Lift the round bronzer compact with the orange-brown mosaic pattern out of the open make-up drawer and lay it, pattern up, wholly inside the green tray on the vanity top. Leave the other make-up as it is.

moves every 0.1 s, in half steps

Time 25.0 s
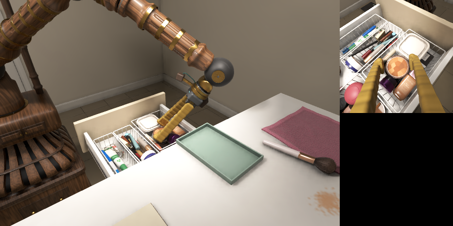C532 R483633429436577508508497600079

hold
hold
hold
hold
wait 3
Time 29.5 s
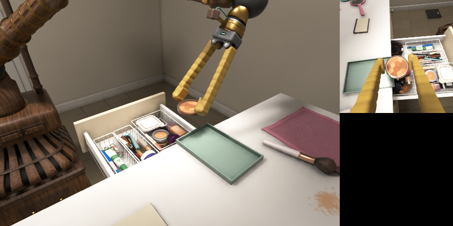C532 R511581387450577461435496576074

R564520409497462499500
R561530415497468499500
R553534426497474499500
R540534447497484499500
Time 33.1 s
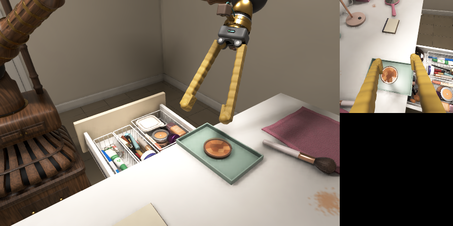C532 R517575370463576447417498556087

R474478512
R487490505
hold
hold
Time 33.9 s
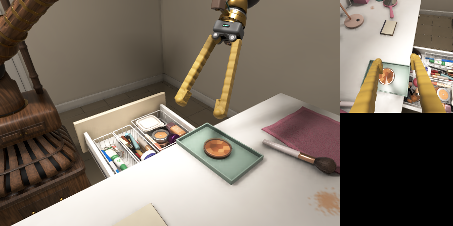C532 R515573371462576448417498556087

hold
hold
hold
hold
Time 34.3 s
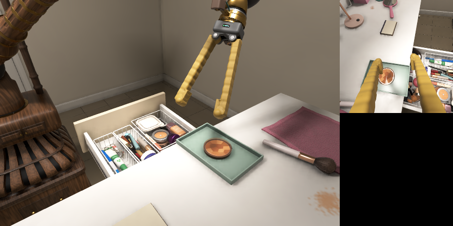C532 R515573371462576448417498556087

done
